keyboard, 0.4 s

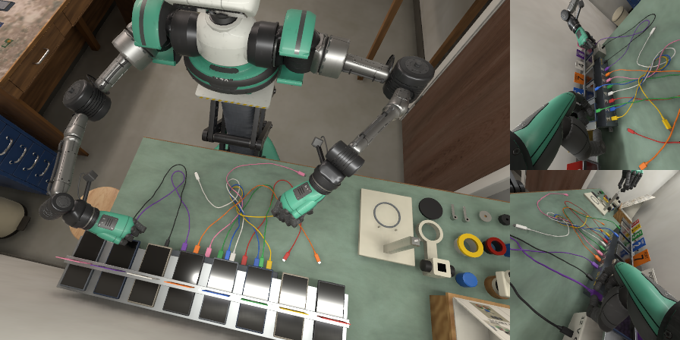R -373 791 161, 0 100 -7, 98 -1 -19, 2, tips 18 34 106, 19 57 108, 7 45 63, -10 42 56, -22 42 51. L 100 678 172, 8 93 -36, 97 0 23, 14, tips 17 -26 106, 17 -68 108, 6 -44 75, -10 -40 66, -21 -39 60. Base. Camera 909, 0 91 42, 100 0 0

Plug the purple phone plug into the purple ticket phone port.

R> a1 s4 i1 x2
